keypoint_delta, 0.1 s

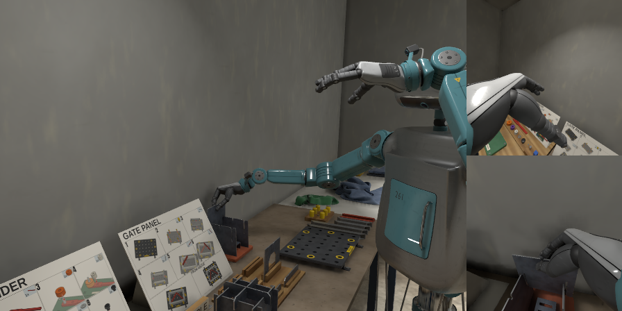R -62 499 1612, -44 71 -55, -82 -7 56, 0, tips 15 41 124, 21 52 125, 2 53 125. L 234 16 929, -64 49 59, 76 30 57, 96, tips 15 12 123, 21 -106 124, 4 -106 125. Camera 686, 0 17 99, 100 -1 0

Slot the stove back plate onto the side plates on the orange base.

R502509501499500501499500501t505530485i498480490m502487492 L501500500499500500499500499
